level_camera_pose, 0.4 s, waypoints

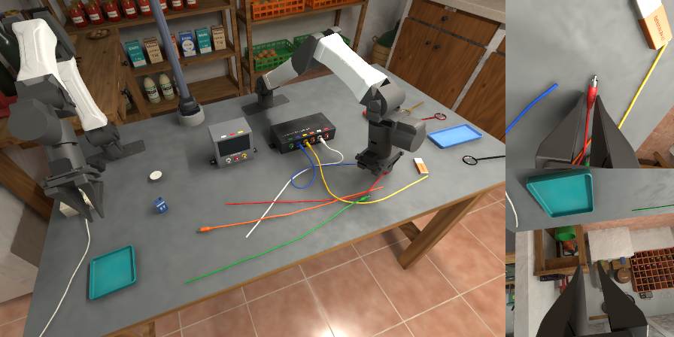R -362 445 294, 32 64 -69, 90 3 44, 19. L 366 578 514, 21 97 -11, 58 -21 -79, 15. Camera 599, -4 73 68, 100 6 0
R409611324532564431590503544019 L592644378521597489558479421015

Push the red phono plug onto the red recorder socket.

R409611324532565431590503544019 L592645378512598486557481420015
